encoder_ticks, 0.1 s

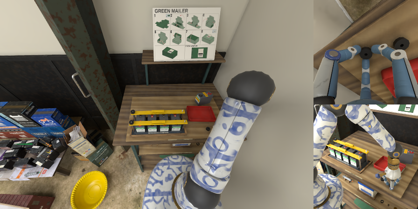R joints 26 31 -19 112 16 40 -83, 378 -285 877, 0 0 -100, 89 46 0, 27, tips 0 -20 147, 19 11 147, -19 11 147. Torso joints 526. Base. Camera 19 148 1549, 67 -2 -74, -4 -100 0
2347,2403,1828,3321,2225,2500,1109,27,0,-20,147,19,11,147,-19,11,147,526,0,0,2048

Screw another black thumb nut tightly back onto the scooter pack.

2347,2403,1828,3321,2225,2500,1109,9,0,-16,145,15,8,145,-14,8,145,526,0,0,2048
